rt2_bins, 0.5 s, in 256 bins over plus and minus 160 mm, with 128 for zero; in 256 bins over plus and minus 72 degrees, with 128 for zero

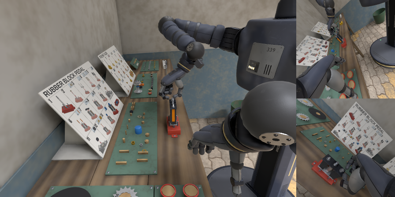R 428 -142 116, 0 0 -100, 98 -21 0, 5, tips 18 32 106, 18 62 108, 6 43 74, -10 40 66, -22 39 59. L 496 264 141, 1 0 -100, 11 99 0, 96, tips 15 12 123, 21 -106 124, 4 -106 125, -13 -107 122, -28 -104 102. Base. Camera 708 493 447, -24 -87 -42, -95 30 -7

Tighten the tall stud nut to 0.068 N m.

0 127 139 128 128 128 128 241 128 128 128 128 128 128 128 128 128 128 128 128 128 128 128 128 129 129 128 128 128 0 128 128 128 128 128 128 128 128 128 128 128 128 128 128 128 128 128 128
